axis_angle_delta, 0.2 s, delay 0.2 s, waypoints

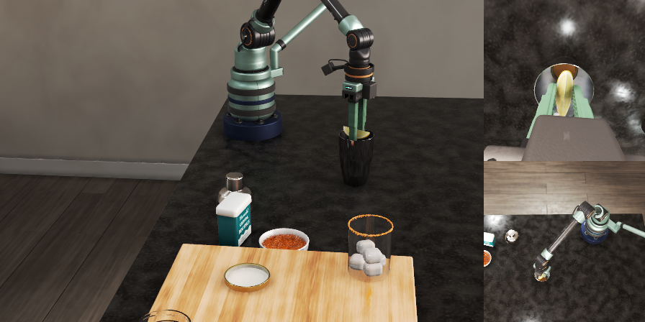R 458 -22 128, -1 0 -100, 25 -97 0, 22. Camera 1680 -1213 781, -76 53 -39, 58 81 -3

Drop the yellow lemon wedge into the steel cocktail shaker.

position: 0.0 0.0 -1.5; rotation: -0.54 -0.44 -0.72 0.7; gripper: 3.4
